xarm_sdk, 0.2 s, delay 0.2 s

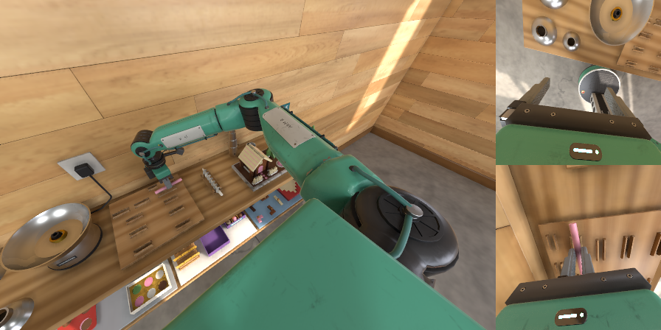R 652 -61 53, 0 1 -100, -100 -3 0, 12. L 450 375 314, 0 0 -100, 0 -100 0, 110. Base. Camera 119 -49 596, 54 -44 -71, -63 -78 0
right.set_servo_cartesian([651.7, -60.8, 52.7, -179.9, 0.3, -88.5])
right.set_gripper_position(92)
left.set_servo_cartesian([449.6, 374.5, 314.3, 179.9, 0.3, 0.0])
left.set_gripper_position(850)
base.move(0.0, 0.0, 0.0)

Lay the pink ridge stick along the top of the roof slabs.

right.set_servo_cartesian([626.1, -135.1, 86.5, -180.0, 0.1, -70.9])
right.set_gripper_position(70)
left.set_servo_cartesian([449.3, 374.2, 314.5, 179.9, 0.2, 0.0])
